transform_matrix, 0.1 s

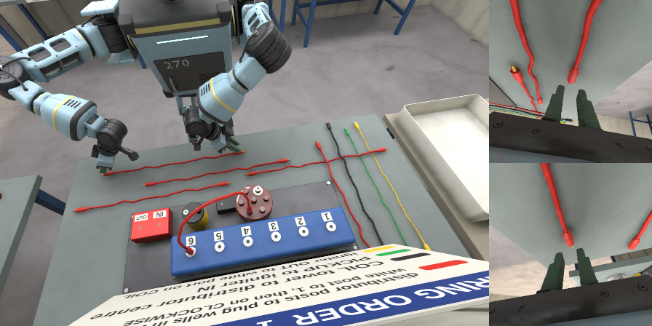R 405 -385 50, 1 -58 -82, 100 0 1, 22. L 407 124 50, 0 58 -81, -100 1 0, 22. Base. Camera 942 98 765, -54 5 -84, 16 99 -4
right matrix: 0.008 1.000 0.006 0.405 0.817 -0.003 -0.577 -0.385 -0.577 0.009 -0.817 0.050; gripper: 0.022
left matrix: -0.006 -1.000 0.003 0.407 -0.815 0.007 0.580 0.124 -0.580 0.001 -0.815 0.050; gripper: 0.022
base: 0.000 0.000 0.000

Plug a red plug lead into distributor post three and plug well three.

right matrix: 0.008 1.000 0.004 0.405 0.740 -0.003 -0.672 -0.384 -0.672 0.008 -0.740 0.033
left matrix: -0.006 -1.000 0.004 0.407 -0.740 0.007 0.673 0.122 -0.673 0.001 -0.740 0.035
